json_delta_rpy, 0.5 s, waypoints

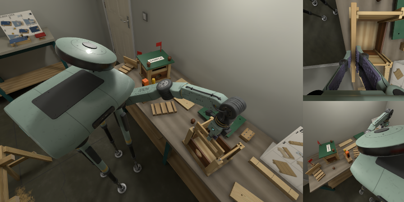R 256 -613 294, 0 0 -100, 89 -46 0, 9. Base. Camera -179 -542 957, 54 36 -76, 56 -83 0

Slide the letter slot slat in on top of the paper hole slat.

{"arm": {"position": {"x": -1.4, "y": -3.9, "z": -8.1}, "rotation": {"roll": 1.6, "pitch": -1.3, "yaw": 0.0}, "grip": 0.06}, "base": {"forward": 0.1, "left": 0.0, "turn_left": 0.0}}
